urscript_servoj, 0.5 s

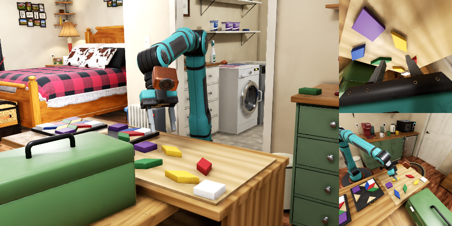R joints -31 9 90 18 58 -41, 698 446 978, 20 43 -88, -91 42 0, 54. Camera 1342 1218 1250, -64 -74 -22, -75 66 -2
servoj([-0.5339, 0.1536, 1.5766, 0.3204, 1.0134, -0.7203])
rq_move(130)

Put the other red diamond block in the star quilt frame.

servoj([-0.6739, 0.2941, 1.4211, 0.2977, 1.0061, -0.6500])
